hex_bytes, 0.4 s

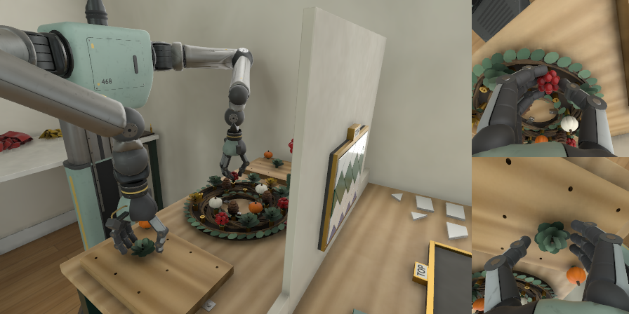R -235 436 548, 1 100 0, -98 1 20, 66, tips 0 -43 145, 23 41 147, 0 41 147, -23 41 147. L -6 428 973, 0 100 -1, 95 1 32, 34, tips 0 23 144, 23 -13 144, 0 -29 147, -23 -17 144. Base. Camera 470, 0 34 94, 100 0 0

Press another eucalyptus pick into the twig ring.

8028057FE800800800A678008A280080075B8008007637F780075B80080D7F4863800800800D9D8007D17DC8008127F48007A48398007E3806800800800
